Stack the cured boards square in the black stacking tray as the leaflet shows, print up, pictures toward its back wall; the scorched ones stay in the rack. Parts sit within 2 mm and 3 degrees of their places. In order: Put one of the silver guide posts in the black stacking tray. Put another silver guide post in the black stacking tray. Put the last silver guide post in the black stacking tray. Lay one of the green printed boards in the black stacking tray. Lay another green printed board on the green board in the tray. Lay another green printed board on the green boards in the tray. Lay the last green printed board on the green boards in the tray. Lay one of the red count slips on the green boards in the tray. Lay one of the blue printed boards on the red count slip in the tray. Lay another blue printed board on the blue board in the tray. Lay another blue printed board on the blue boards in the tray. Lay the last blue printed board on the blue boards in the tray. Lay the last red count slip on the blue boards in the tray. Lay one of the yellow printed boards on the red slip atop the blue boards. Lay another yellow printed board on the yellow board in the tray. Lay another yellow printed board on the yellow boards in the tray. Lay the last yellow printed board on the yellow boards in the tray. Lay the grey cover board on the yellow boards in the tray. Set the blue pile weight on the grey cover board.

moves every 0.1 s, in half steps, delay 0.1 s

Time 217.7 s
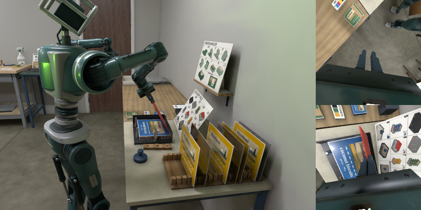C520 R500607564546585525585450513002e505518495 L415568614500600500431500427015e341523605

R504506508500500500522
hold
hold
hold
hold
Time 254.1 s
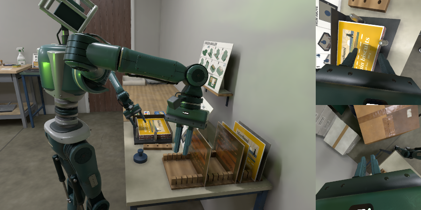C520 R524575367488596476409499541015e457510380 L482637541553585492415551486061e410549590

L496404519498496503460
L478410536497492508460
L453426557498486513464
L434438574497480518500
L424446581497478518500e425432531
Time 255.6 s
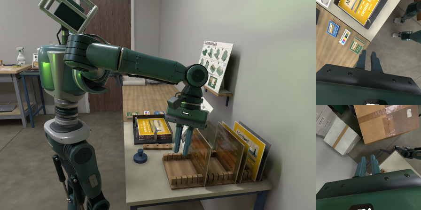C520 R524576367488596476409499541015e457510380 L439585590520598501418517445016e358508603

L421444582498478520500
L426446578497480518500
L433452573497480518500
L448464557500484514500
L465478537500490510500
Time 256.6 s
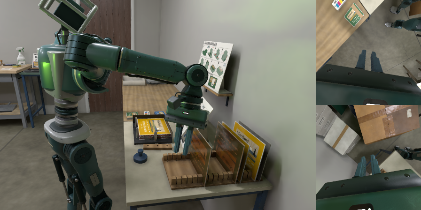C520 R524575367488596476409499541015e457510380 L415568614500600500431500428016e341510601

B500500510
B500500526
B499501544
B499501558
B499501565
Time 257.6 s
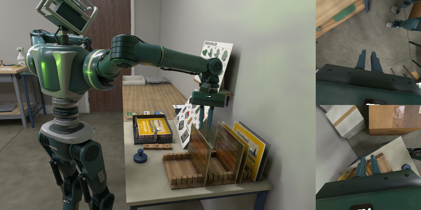C520 R550575408495596473401499513015e482510402 L376568615500600500454500411016e309510581

B501499513
B502496527
B503494546
B504492559
B505492566
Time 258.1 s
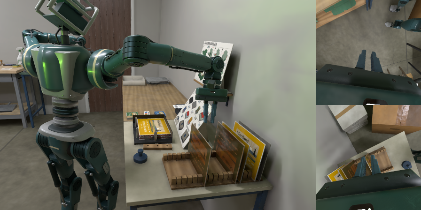C520 R558575423498596473400499504015e491510411 L365568612500600500463500407016e302510573

B505492565
B504493558
B503494544
B501497527
hold
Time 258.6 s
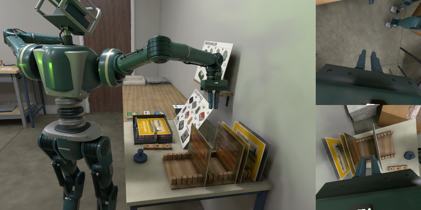C520 R571575461503596473402498483015e508510434 L343568604500600500483500401016e289510552

hold
hold
L500500500
hold
hold
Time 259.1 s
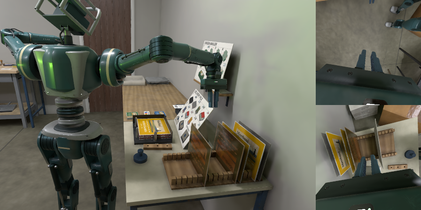C520 R572575463504596473402499481015e509510436 L341568603500600500485500401016e288510550

R526506494501500498500
R558518487504500498500
R591534478
R608542475501502498500
R605542475498502499500
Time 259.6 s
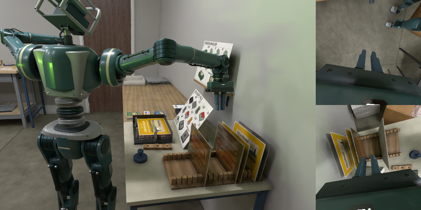C520 R582579461504597475402499481015e514514440 L341568603500600500485500401016e288510550

R592540476497500501500
R572544480496500499500
R545560487496500499500
R522560496
R508536498
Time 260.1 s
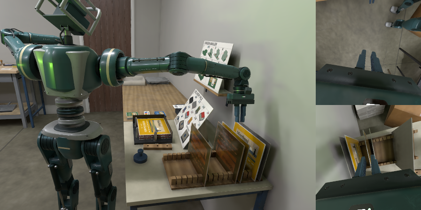C520 R603591455503596473402498483015e528527458 L341568603500600500485500401016e288510550

hold
hold
hold
hold
hold
hold
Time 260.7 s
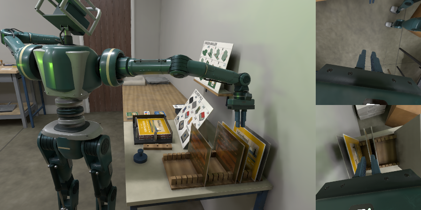C520 R604596455504596473402499482015e529529459 L341568603500600500485500401016e288510550

hold
R499500497
hold
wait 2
R496528502
R492556502502502501500e503522499
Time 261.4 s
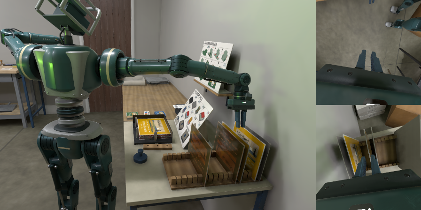C520 R604596455504596473402499482015e529529459 L341568603500600500485500401016e288510550

R494562501
R500550500
R500536500
R500522500
R500510500
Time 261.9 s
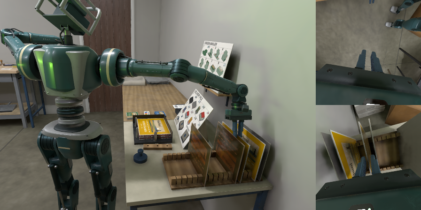C520 R603609455503596473401498483015e530533461 L341568603500600500485500401016e288510550

hold
hold
R500500500498500499485
hold
R500500500500500500500
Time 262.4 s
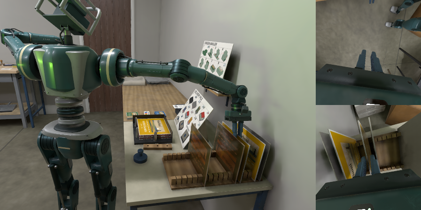C520 R603610455503596473401499483009e530534462 L341568603500600500485500401016e288510550

hold
hold
R500500500
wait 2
R502484501
R502466501
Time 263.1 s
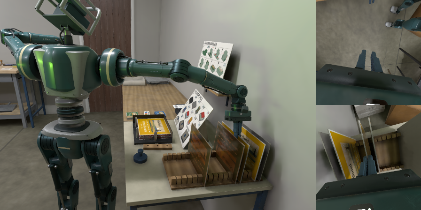C520 R603610455503596473401498483002e530534462 L341568603500600500485500401016e288510550

R501440506504500501500
R500420517513502502500
R495406545534502504500
R489404575553502508500
R486410597565502511500
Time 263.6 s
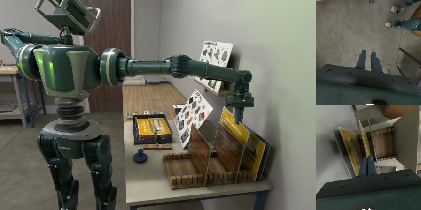C520 R602591462500599488401498483002e529529458 L341568603500600500485500401016e288510550

R484422611571502513500
R481434626576502514500
R478438633577502515500e505530503
R478438633577502515500
R478436633579502516500
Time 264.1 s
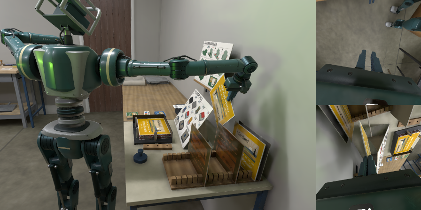C520 R598572492489585551401497484002e529531458 L341568603500600500485500401016e288510550

R479434629577504515500
R476432627576502514500
R456438609558496511500
R431448589534486507500
R405456570512478504500e483514469
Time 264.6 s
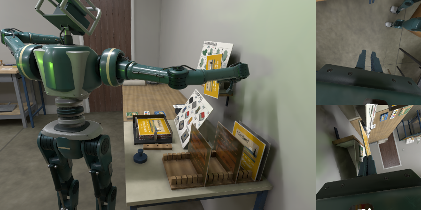C520 R590556523481540590402496481002e528540455 L341568603500600500485500401016e288510550

R391462559498472499500e485504473
R386464552492470497500e489496480
R386466552491470499500e496494492
R386464552491470499500e501494503
R384466551492470497500e504496508
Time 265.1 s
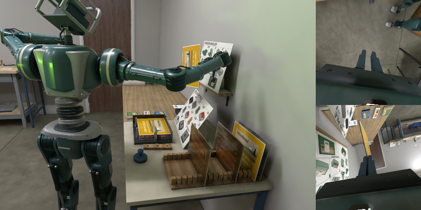C520 R562545538461543581409496458002e525541449 L341568603500600500485500401016e288510550

R384470551491470496500e509492516
R383474553492470494500e512492525
R383480553492470494500e516492533
R383482553493470493500e519492540
R386486552491472492500e520490548
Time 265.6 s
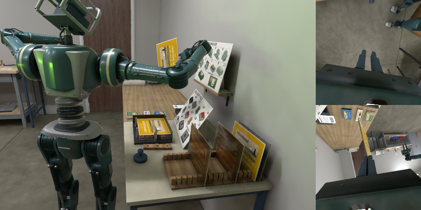C520 R531539551444552564423497436002e527539454 L341568603500600500485500401016e288510550

R386488552492472490500e521490558
R386488552492472490500e521490568
R387490551492472490500e520490580
R387492551492474490500
R387494551494474491500
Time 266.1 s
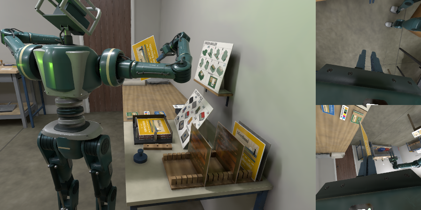C520 R502536565436563545441498419002e533536471 L341568603500600500485500401016e288510550

R387500551495474489500
R389504552496474488500
R388508553496474488500
R389512552497476486500
R389514552497476486500e468476616
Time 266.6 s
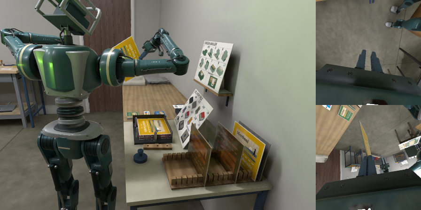C520 R472537578436572526462499408002e534533499 L341568603500600500485500401016e288510550

R391514551497476486500
R394512551497476486500
R402512547498478489500
R427510535498484492500
R454506521499490494500
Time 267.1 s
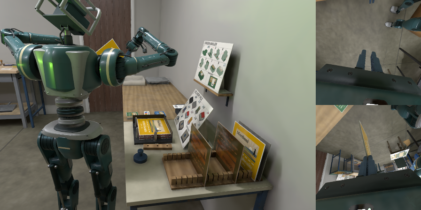C520 R445540591442581511482500402002e521527529 L341568603500600500485500401016e288510550

R480502511
R493500503502498501500
hold
hold
hold
hold
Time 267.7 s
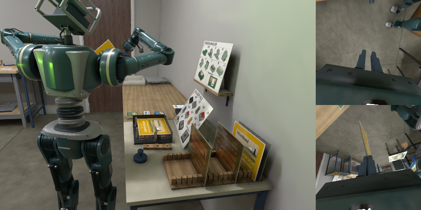C520 R441541593443582509485500401002e517526535 L341568603500600500485500401016e288510550

R502498501
hold
hold
hold
R503506492508494496500
R505518482516484487500
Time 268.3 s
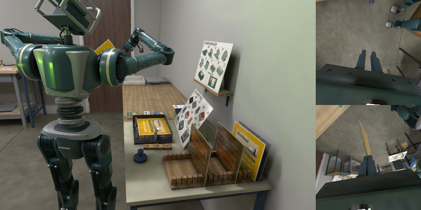C520 R441541593443582509485501401002e517526535 L341568603500600500485500401016e288510550

R510534465532470476500
R514548451543458466500
R523558445548450458500
R530564446546448451500
R543570452536452445500
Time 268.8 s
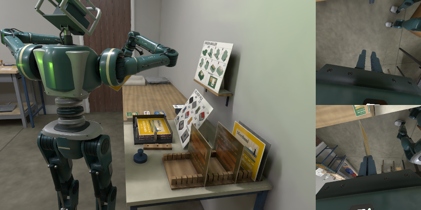C520 R445552582463590523523533408002e522528528 L341568603500600500485500401016e288510550

R558576462526458438500
R574580471515466433500e507500486
R586580477509470428500
R595572476501466428500
R595562471493458432500
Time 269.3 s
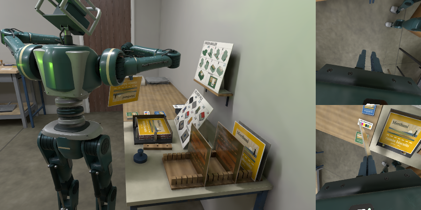C520 R463572574510594534569518430002e525529523 L341568603500600500485500401016e288510550

R593550467487448442500
R592540462480438447500
R590532458474432453500
R588528457470428455500
R579532460471432461500
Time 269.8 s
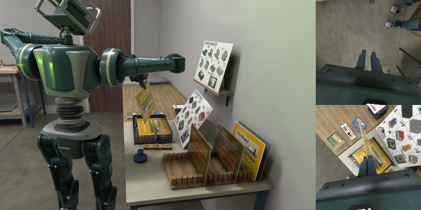C520 R488584565537586534592469477002e531534510 L341568603500600500485500401016e288510550

R566538468475444466500
R541544480483466479500
R516544491493486493500
R502528497
hold
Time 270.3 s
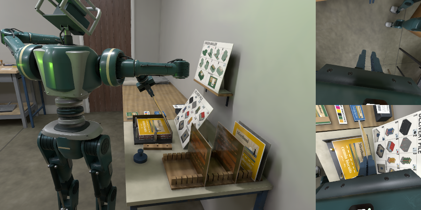C520 R499594559543583535586450514002e534538494 L341568603500600500485500401016e288510550

hold
hold
hold
R501524503501500498500e498516506 Le501508498
R501542503502498497500
R503548507
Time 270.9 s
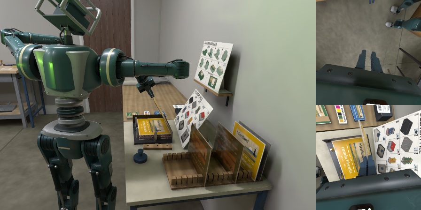C520 R499596559543583535586450513002e534539494 L341568603500600500485500401016e288510550

R505536511
R505528511500500500500
R508518510
R504510508
R504506505500500500522
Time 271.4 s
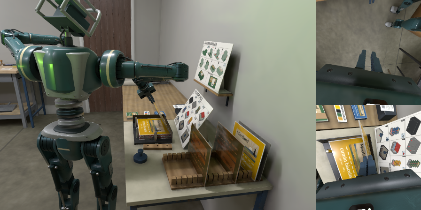C520 R500605561543583536585449514002e534542496 L341568603500600500485500401016e288511550

hold
hold
hold
hold
hold
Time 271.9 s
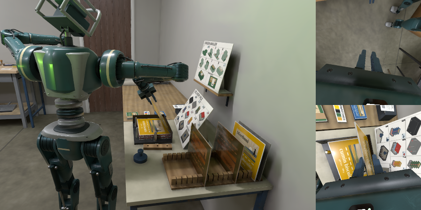C520 R501606562543583536585449514024e534542496 L341568603500600500485500401016e288511550

R497504501502500501513
R481518496500500507500
R463536494498500510520
R457548492498500513500
R459554493497500515515
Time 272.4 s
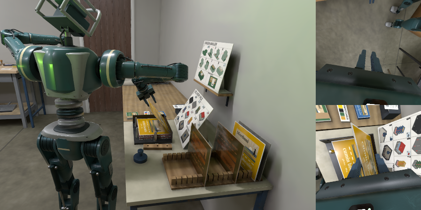C520 R497610561540584536587453514046e534543499 L341568603500600500485500401016e288511550

R466556493497500515500
R469556496497500515504
R473558496499500516500e495514514
R475560495499500516500e494512515
R479560495497500515500
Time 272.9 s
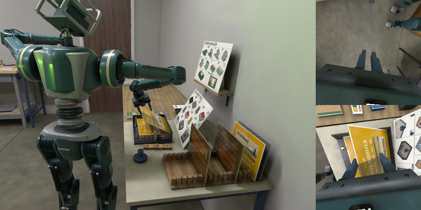C520 R488624560528590534593465515062e532548504 L341568603500600500485500401016e288511550

R482556495497500515500
R485552497499500516500
R490548498499500516500
R493540500497498515500
R494532498498498513500
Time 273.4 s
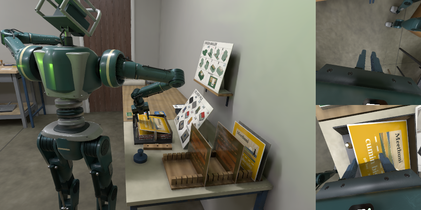C520 R484639559515593532597479515062e531552506 L341568603500600500485500401016e288511550

R491518499499500509500
R486506495
R482498497
R481498496
R487500498
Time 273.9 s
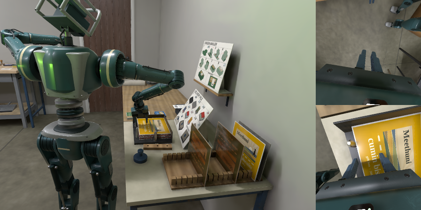C520 R481643559509595531598485516062e531554507 L341568603500600500485500401016e288511550

hold
hold
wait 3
R500496500
hold
hold
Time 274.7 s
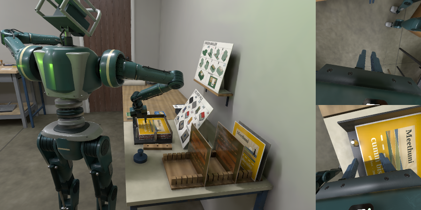C520 R479643558509595531598485516062e530554508 L341568603500600500485500401016e288511550

hold
R502484501
R506462502
R510428502
R509404504500496500471
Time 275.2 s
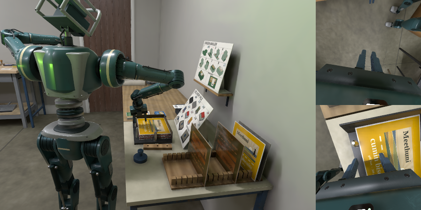C520 R479639559509595531598485516062e531552506 L341568603500600500485500401016e288511550

R498398506498476503500
R481406506494452505500
R463418508492428509500e506466480
R450426509492410512500e502470497
R448430508491404513500
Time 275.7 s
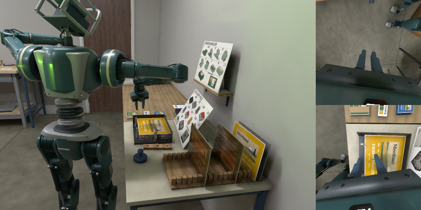C520 R477615560496596529589490545033e534543497 L341568603500600500485500401016e288511550

R447428507491402513500
R448424508496404517500
R449416511501406520500
R451406517511412527500
R452396523520416534500
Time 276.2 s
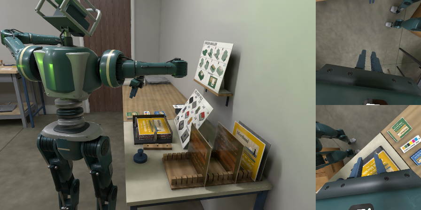C520 R463595562467594508524500597033e533538503 L341568603500600500485500401016e288511550

R453386529526422543500e493482524
R455382530531426546500
R456380532537430545500
R453386529544438542500
R451396525556448539500
